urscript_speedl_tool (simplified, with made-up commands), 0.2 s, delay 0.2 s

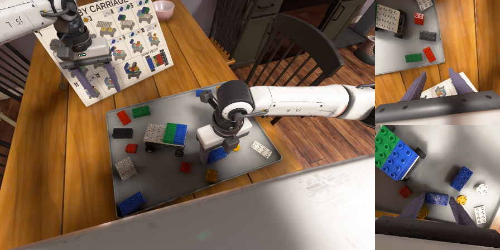R 90 508 218, 0 100 0, 92 0 40, 76. L -279 423 417, 0 100 0, -96 0 -29, 70. Base. Head -14 57. Camera 1290, 0 84 55, 100 0 0

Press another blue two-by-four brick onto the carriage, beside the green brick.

right: speedl(in_tool([0.000, 0.000, 0.000, 0.00, 0.00, 0.00]), a=5)
right: rq_move(190)
left: speedl(in_tool([0.000, 0.000, 0.000, 0.00, 0.00, 0.00]), a=5)
left: rq_move(115)
set_base([0.000, 0.000, 0.00])
set_head([0.00, 0.00])
